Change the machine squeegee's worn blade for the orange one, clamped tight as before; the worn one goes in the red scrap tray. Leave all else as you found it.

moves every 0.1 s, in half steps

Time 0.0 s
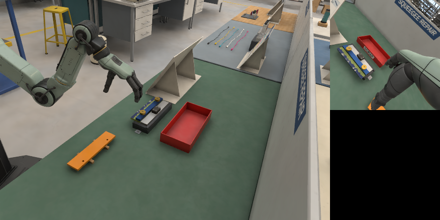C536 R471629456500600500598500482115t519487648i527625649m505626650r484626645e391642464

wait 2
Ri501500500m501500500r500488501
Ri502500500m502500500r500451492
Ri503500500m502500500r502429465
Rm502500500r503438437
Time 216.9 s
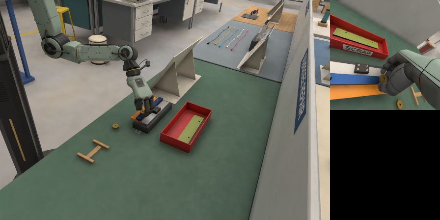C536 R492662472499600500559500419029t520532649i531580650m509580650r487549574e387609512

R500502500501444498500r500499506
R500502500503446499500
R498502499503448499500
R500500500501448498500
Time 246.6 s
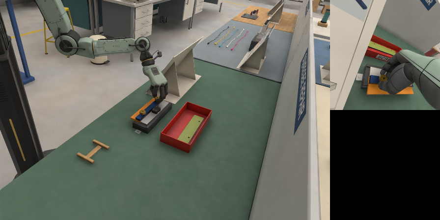C536 R508661502500600500560500420019t520536649i531574650m508574650r486552567e401606518

R503500499500498500500t502510498m500497499
R503500499500492500500t501504499i499498499m500499499
R502500501500480500500t500499500i500501500m500501500
R502500501500468500500
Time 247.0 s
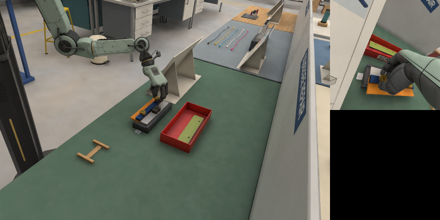C536 R508661502500600500566500425021t520535649i530575650m508575649r486552567e399607517

R500500500500456500500i500501500m500501500
R498502499500446500500t500500499i500501500m500501500
R500502500500444500500t500498500i500503500m500502500
R500500500500444500500t500496500i500504500m500504500
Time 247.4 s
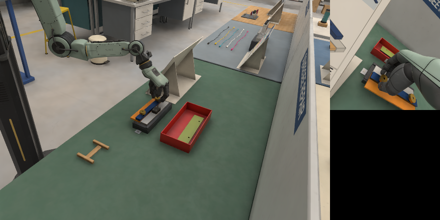C536 R508662503500600500589500455024t520533648i531576650m508577650r486552567e394608515

R501500498500446500500t500497500
R499500497501446498500t500499500m500503500r500498504
R498500499503446499500i500501500r501497507
R498500499502446501500i500501500r501497508
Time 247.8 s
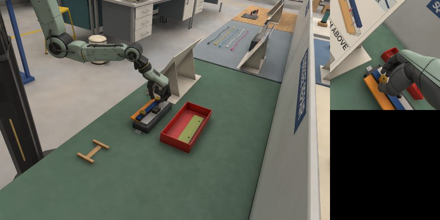C536 R509662502500600500600500491030t520531649i531580650m508580650r486551569e393608512

R500500500500446500500r501498508
R500500500500444500500
R500502500502442501500r500500504
R501500498502440501500
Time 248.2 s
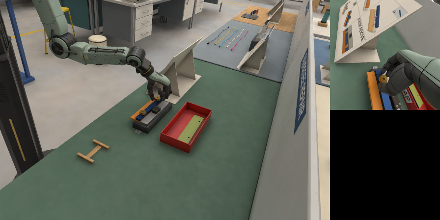C536 R509662503500600500592500539030t520531649i531581650m508581650r487548579e399607509

R498500499501434503500
R500500500501430503500
R501500498502426501500
R500500500500422500500
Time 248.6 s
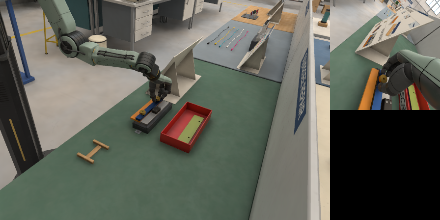C536 R509662502501600500559500581030t520531649i531581650m508581650r487549580e413601502

R500500500499422502500
R500500500500422504500
R498498499501424503500
R498498499499428502500
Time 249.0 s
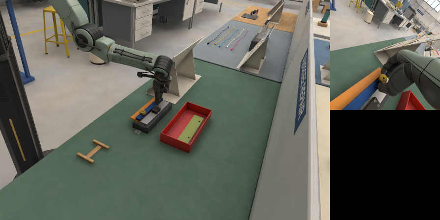C536 R509662502501600500510500599030t520531649i531581650m508581650r487549580e432590497

R499500502499434502500
R499498502498446504500
R499498502499458502500
R498498499499476502500
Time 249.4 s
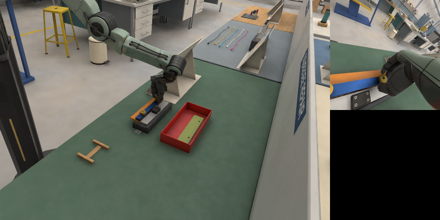C536 R509662503501600501461500592030t520531649i531581650m508581650r487549580e446577496

R498498499
hold
hold
Rt500501500i500499500m500499500
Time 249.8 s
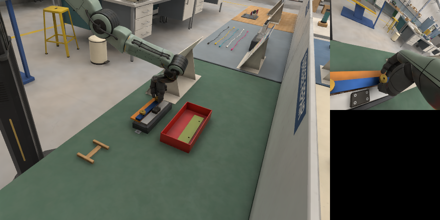C536 R508662502500600500458500591030t520531649i531581650m508581650r487549580e448575496

Rt500505500i500496500m500496500
R500500500500502500500i500495500m500495500
R500500500500504500500t499505500i500495500m500495500
R500500500500506500500t499499500i500495500m500495500
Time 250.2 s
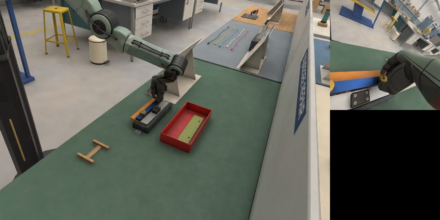C536 R509662502500600500460500592023t520534649i531577650m508576650r487549580e447575496

R500500500500510500500i500500499m500495500
R500500500500520500500t500504499i500499499m500499499
R500500500500532500500t501510498i499498499m500499499r500500498
R498502499500548500500t501512497i499496499m500498498r500500496
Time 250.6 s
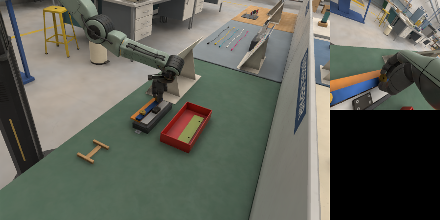C536 R509662502499600500479500598021t519535649i531576650m508574650r487549579e442581496

R498502499500560500500t502512497i499495499
R497500501501570498500t503510498m500497499r500500496
R499500502501578498500m500496499r500500497
R499500502500580500500r500500497
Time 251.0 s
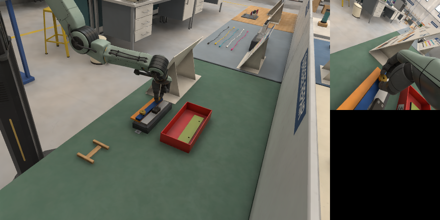C536 R509662502499600500534500594020t518536649i531575650m508574650r487549574e425595498

R499502502498580499500r500500497
R499502502499578497500
R499500502501574498500r500501497
R499500502500570500500
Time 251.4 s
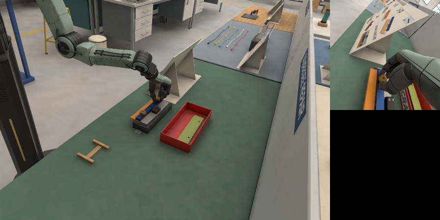C536 R508662502499600501581500559020t519536649i531575650m508574650r487549571e407604505

R501502503498566499500r500501497
R501500503499562497500
R501500503499560497500r499501498
R501500503498558499500
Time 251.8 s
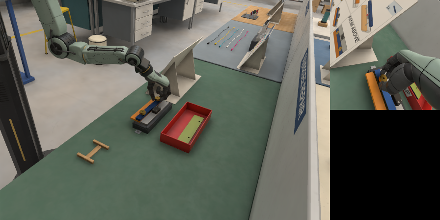C536 R508662502500600501599500515020t519536649i531575650m508574650r486550568e396607510

R501500503498554499500
R501502503498554499500t504511497r500501500
R501500503498554499500
R501500503498554499500
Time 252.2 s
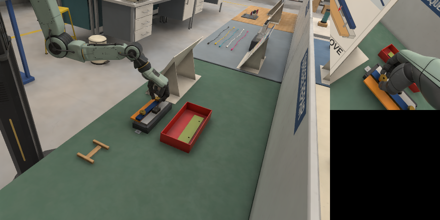C536 R508662502500600501598500478019t519536649i531575650m508574650r486551568e392608513

R504500502500554500500
R504500502499556502500
R504500502497558501500
R504500502497556501500
